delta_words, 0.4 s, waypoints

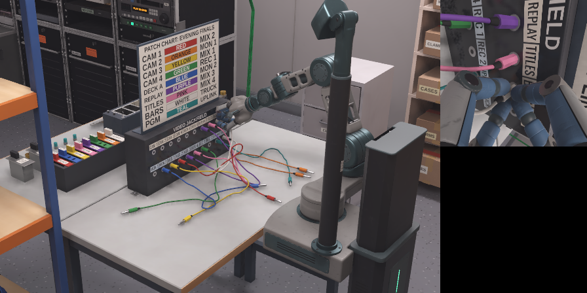R 7 991 2337, -66 55 51, 13 -59 80, 10, tips 0 -20 156, 9 0 153, 0 9 153, -17 0 156. Base. Camera 2016, 0 43 90, 100 0 0

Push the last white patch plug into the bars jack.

R left 10 up 1 away 8 tipaway 0 close 10t500522488i477500483m500476483r532500479 B500500500
